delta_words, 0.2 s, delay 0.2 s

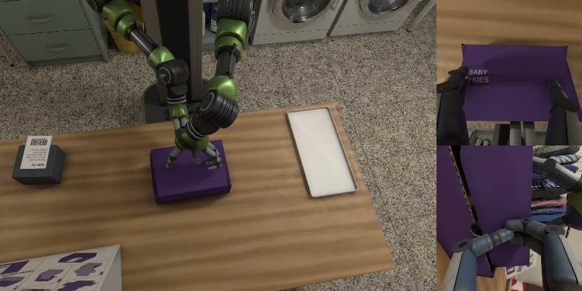R -58 883 397, 18 16 -97, 3 -99 -16, 0, tips 0 -2 127, 12 3 129, -12 2 129. L -25 865 340, 4 98 -21, -99 1 -11, 126, tips 0 76 145, 12 -74 146, -12 -76 146. Base. Camera 1010, 5 91 42, 100 -6 0

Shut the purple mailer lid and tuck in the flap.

R left 6 up 1 away 23 tipright 1t500506496i500494497m500494497 L left 1 down 19 away 12 tipaway 1t500498501i500500500m500502501 B500500500
